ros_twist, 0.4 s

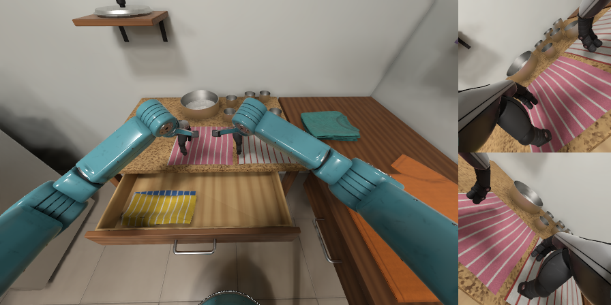R 628 -34 836, 1 0 -100, 100 2 1, 58, tips 15 10 124, 21 83 125, 5 83 125. L 624 160 836, 1 0 -100, -100 -2 -1, 57, tips 15 -11 124, 21 -83 125, 4 -83 125. Base. Head 0 47. Camera 193 0 1256, 68 0 -73, 0 -100 0

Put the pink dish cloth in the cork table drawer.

right_twist: {linear: {x: 0.093, y: 0.065, z: -0.031}, angular: {x: 0.00, y: 0.00, z: 0.00}}
right_gripper: {position: 0.058}
right_thumb: {thumb_x: 0.000, thumb_y: 0.000, thumb_z: 0.000}
right_index: {index_x: 0.000, index_y: 0.000, index_z: 0.000}
right_middle: {middle_x: 0.000, middle_y: 0.000, middle_z: 0.000}
left_twist: {linear: {x: 0.094, y: 0.064, z: -0.032}, angular: {x: 0.00, y: 0.00, z: 0.00}}
left_gripper: {position: 0.058}
left_thumb: {thumb_x: 0.000, thumb_y: 0.000, thumb_z: 0.000}
left_index: {index_x: 0.000, index_y: 0.000, index_z: 0.000}
left_middle: {middle_x: 0.000, middle_y: 0.000, middle_z: 0.000}
cmd_vel: {linear: {x: 0.000, y: 0.000}, angular: {z: 0.000}}
head: {pan: 0.00, tilt: 0.00}
